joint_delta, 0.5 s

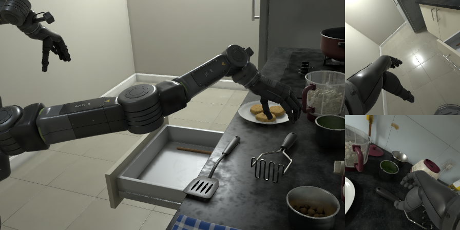R joints 122 71 -105 46 51 -72 74, 482 -815 246, 18 -18 -97, -6 -98 17, 53, tips 15 13 124, 21 81 125, 4 80 125, -12 81 122, -28 83 109. L joints 136 8 -83 95 -90 96 -92, 431 -71 375, 0 0 -100, -100 0 0, 96, tips 15 12 123, 21 -106 124, 4 -106 125, -13 -107 122, -28 -104 102. Torso joints 177. Camera -507 -927 715, 82 38 -42, 39 -92 -7

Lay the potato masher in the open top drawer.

R397459508397529566555501t500500499i500500500m500500500r500500500l500500500 L500500500501501500500500
